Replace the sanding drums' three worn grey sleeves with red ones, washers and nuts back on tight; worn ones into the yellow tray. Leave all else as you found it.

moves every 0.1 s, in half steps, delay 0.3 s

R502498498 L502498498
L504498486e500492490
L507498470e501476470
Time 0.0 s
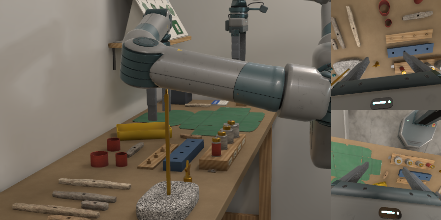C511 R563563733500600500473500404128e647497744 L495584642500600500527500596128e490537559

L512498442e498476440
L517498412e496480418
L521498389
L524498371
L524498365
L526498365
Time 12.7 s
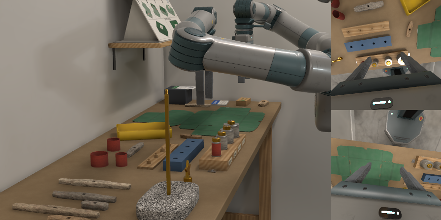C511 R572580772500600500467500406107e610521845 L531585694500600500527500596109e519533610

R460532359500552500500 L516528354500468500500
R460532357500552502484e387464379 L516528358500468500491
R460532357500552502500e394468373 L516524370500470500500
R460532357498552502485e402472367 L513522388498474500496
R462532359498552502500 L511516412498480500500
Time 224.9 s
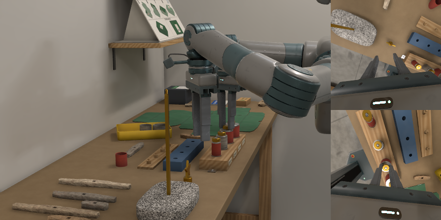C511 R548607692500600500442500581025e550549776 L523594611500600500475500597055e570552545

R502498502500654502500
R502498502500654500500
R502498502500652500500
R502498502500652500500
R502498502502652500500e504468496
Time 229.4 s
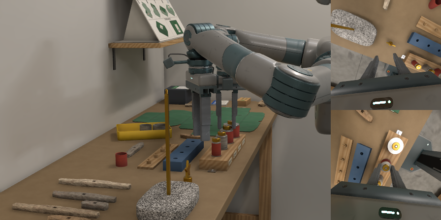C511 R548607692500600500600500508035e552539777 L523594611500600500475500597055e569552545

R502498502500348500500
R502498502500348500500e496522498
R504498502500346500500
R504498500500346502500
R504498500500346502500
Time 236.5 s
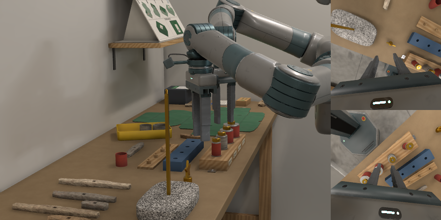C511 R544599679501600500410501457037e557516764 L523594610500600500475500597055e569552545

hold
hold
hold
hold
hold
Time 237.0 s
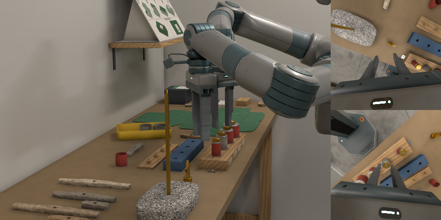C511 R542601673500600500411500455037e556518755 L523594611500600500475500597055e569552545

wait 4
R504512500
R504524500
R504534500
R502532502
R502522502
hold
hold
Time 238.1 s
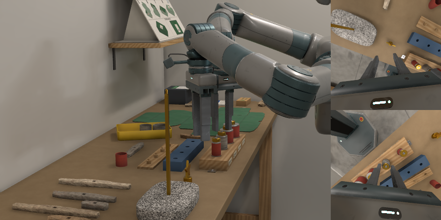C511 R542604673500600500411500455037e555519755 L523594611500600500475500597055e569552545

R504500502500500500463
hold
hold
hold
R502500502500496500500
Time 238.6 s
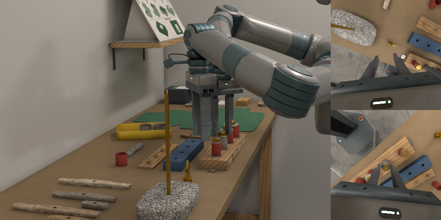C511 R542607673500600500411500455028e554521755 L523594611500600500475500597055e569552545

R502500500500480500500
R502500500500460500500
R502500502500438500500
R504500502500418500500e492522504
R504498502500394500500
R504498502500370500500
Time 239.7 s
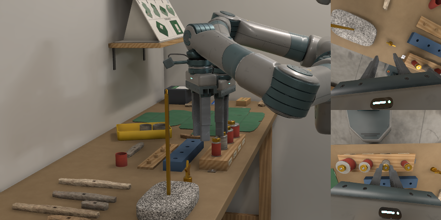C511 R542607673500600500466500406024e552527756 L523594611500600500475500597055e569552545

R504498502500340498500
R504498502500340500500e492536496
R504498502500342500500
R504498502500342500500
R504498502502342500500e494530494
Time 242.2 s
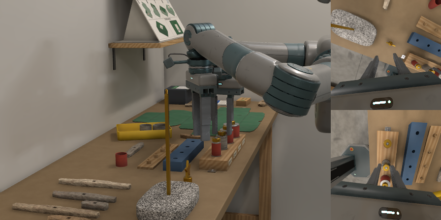C511 R543607673500600500407500536035e548550757 L523594611500600500475500597055e570551545

R504498502500624500500e502484500
R502498502500644500500
R502498502500652500500
R502496500500654500500 L502496502
R502498500500654500500
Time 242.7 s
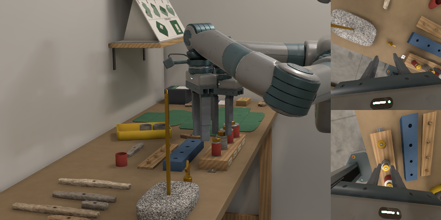C511 R542607673500600500424500564035e548549757 L523594611500600500475500597055e570551545

R502498502500654500500
R502498502500654500500e502482498
R504498502500654500500
R504498500500654500500
R504498500500654500500e504474498
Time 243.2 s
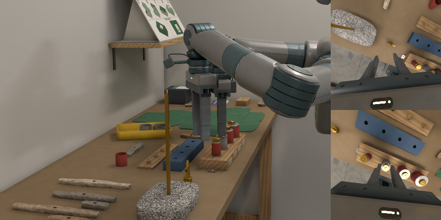C511 R542607673500600500523500597035e548545758 L523594611500600500475500597055e569552545

R502498502500654500500
R502498502500654500500
R502498502500654500500
R502498502500654500500
R502498502500656500500e504474492
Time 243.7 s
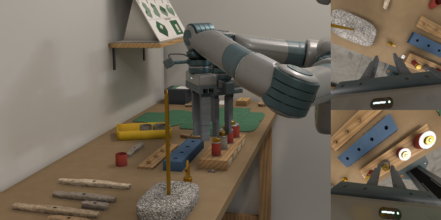C511 R542607673500600500591500542035e549541758 L523594611500600500475500597055e569552545

R502498500500656500500
R502498500500654500500
R502498502500654500500e506470494
R502498500500654500500
R502498502500654500500e510462494
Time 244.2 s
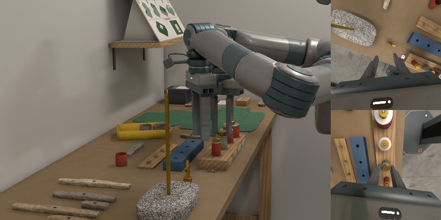C511 R542607673500600500584500446035e550537758 L523594611500600500475500597055e569552545

R504498500500654500500
R502498502500654500500
R504496500498654500500
R502498502498654500500e512460492
R502498502500654502500
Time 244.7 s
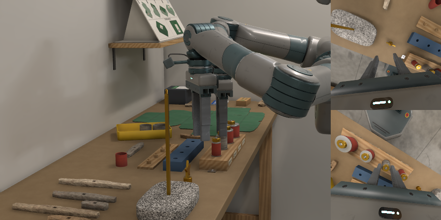C511 R542607673500600500489501401035e552529756 L523594611500600500475500597055e569552545

R502498502500648500500
R504498500500610500500
R502498500500566500500
R502498502
hold
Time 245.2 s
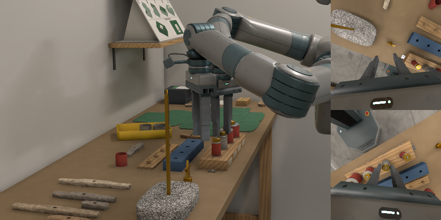C511 R542607673500600500415500447035e554522755 L523594611500600500475500597055e569552545

hold
hold
R502498500500500502465
hold
hold
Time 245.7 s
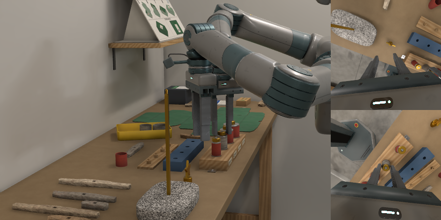C511 R542607673500600500403501474035e555520755 L523594611500600500475500597055e569552545

hold
R504498500498492500500
R504498500498456500500
R504498500498412500500
R504498500500376500500e486540508
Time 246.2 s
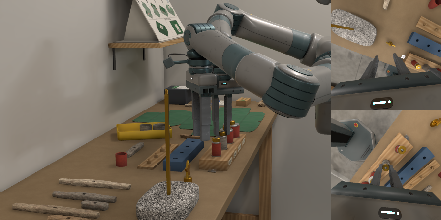C511 R542607673500600501404500473025e555520754 L523594611500600500475500597055e569552545

R504498500500358500500
R504498500500350500500
R504498502500348498500e486546506
R504498502500348498500
R504498502500348498500
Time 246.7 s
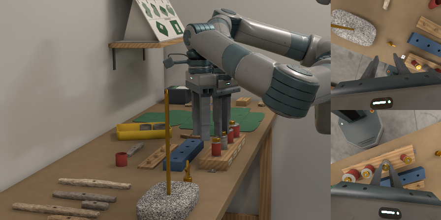C511 R542607673500600500437500422025e553524756 L523594611500600500475500597055e569552545

R504498502500348498500e490538502
R504498502500348498500
R504498502500346498500
R504498502500346500500
R504498502500346500500e494530500
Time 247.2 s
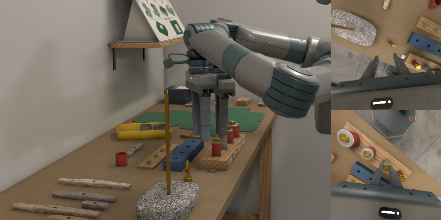C511 R542607673500600500531500405025e551532757 L523594611500600500475500597055e569552545

R504498502500348500500
R504498502500348500500
R504498502502348500500
R504498502502346500500
R502498502502346500500
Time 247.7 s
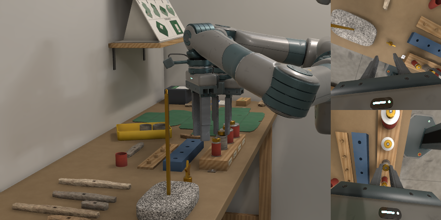C511 R542607673500600500599500484025e549539758 L523594611500600500475500597055e569552545

R502498502502348498500e496524494
R502498502500348498500
R502498502500348500500
R502498504500346500500e498516500
R502498502500346500500
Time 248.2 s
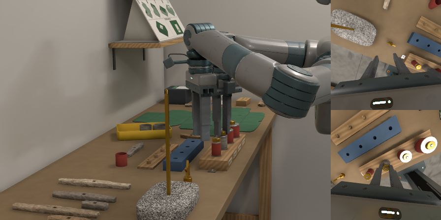C511 R542607673500600500567500575025e549544757 L523594611500600500475500597055e569552545

R502498502500346500500
R502498502502348500500
R502498502500348502500
R502498502500348502500
R502498502500352500500e498514494
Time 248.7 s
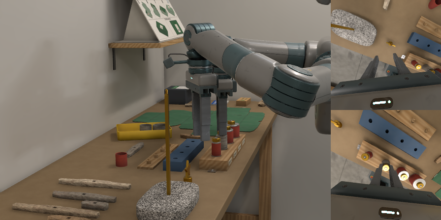C511 R542607673500600500473500596025e548547757 L523594611500600500475500597055e569552545

R502498502500384500500
R502498502500424500510
R502498502500460502500
hold
hold
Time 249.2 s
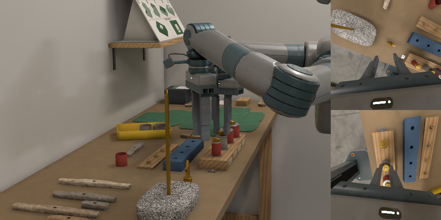C511 R542607673501600500409501543026e548550757 L523594611500600500475500597055e569551545

R502498500500506500500
R502498500500544500500
R504498500500590500500
R504498502500626500500e502484500
R504498502500644500500
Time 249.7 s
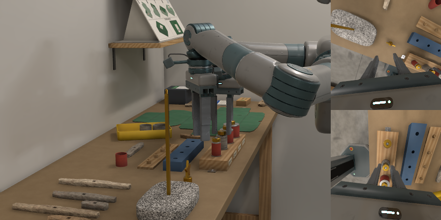C511 R542607673500600500408500540035e548550757 L523594611500600500475500597055e569551545

R502498502500650500500
R502496500500652500500
R502498500500654500500
R502498502500654500500
R502498502500654500500e502480500
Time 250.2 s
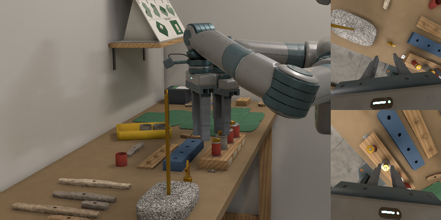C511 R542606673500600500473500596035e548547757 L523594611500600500475500597055e569552545

R502498502500654500500
R502498502500654500500
R504498500500654500500
R502498502500654500500e504476500
R502498500500654500500
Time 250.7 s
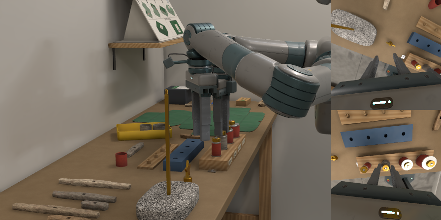C511 R542606673500600500567500575035e549544757 L523594611500600500475500597055e569552545

R502498502500654500500
R504498502500656500500
R502498502500656500500
R502498502500654500500e506470496
R502498500500654500500
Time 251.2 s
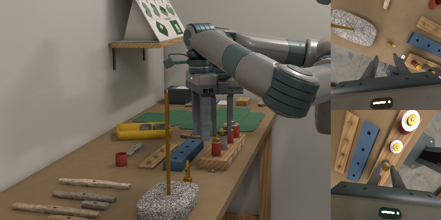C511 R542607673500600500600500493035e549540758 L523594611500600500475500597055e569552545

R502498500500654500500
R502498500500654500500
R504498502500654500500
R502498502500654500500e508466492
R504498502500654500500
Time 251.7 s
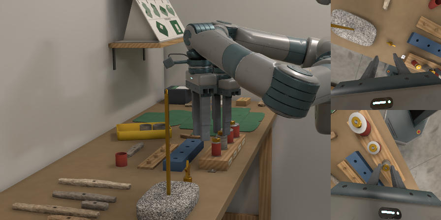C511 R542607673500600500538500408035e551533757 L523594611500600500475500597055e569552545

R502498502500654502500
R502498500500654502500e512458490
R502498500500654502500
R502498500498648500500
R502498502498610500500
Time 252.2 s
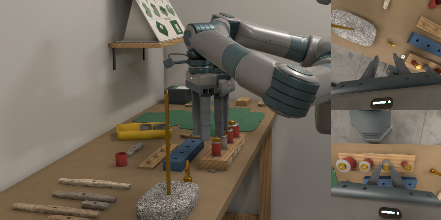C511 R542607673500600500451500413035e552528757 L523594611500600500475500597055e569552545

R502498502498566500500
hold
hold
hold
hold
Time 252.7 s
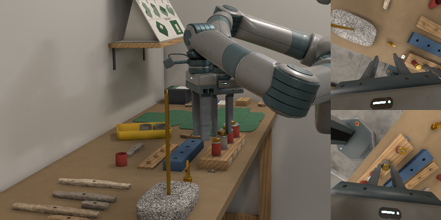C511 R542607673500600500404500472035e554521755 L523594611500600500475500597055e569552545

R504498500500500500465
hold
hold
hold
R504498500500492500500
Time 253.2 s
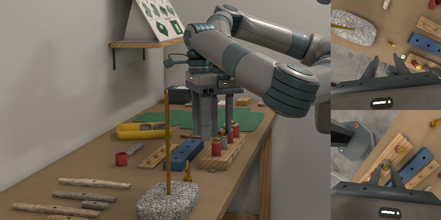C511 R542607673500600500404500474025e554521755 L523594611500600500475500597055e569552545

R504498502500456500500
R504498502500412500500e492526504
R502498502500376500500
R502498502500358500500
R504498502500350500500
R504498502500348500500e486544502
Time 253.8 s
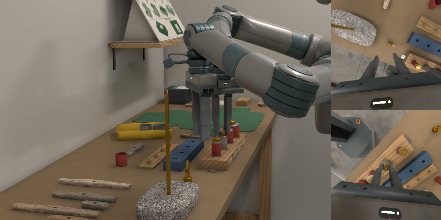C511 R542607673500600500413500451025e553523756 L523594611500600500475500597055e569552545

R504498502500348500500
R504498502502348498500
R504498502502348498500
R504498502502346500500e492534498
R504498502500346500500
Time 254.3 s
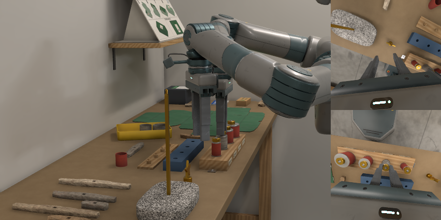C511 R542607673499600500492500400025e551531757 L523594611500600500475500597055e569552545

R504498502500346500500
R504498502502348500500
R502498502502348500500e494528496
R502498502502348500500
R502498502502346500500
